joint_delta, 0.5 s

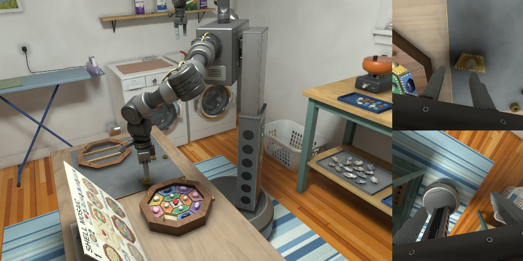R joints 146 43 -126 110 -84 37 146, 454 -358 456, 0 0 -100, 0 -100 0, 110. L joints 94 106 -122 106 -63 -9 -58, 194 640 79, 0 0 -100, 56 -83 0, 42. Torso joints 786. Base. Camera -385 1465 763, 34 -82 -46, -93 -37 -5

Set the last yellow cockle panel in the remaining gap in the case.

R499501500502501499502500 L513463463520521484592500 T501 B500500500
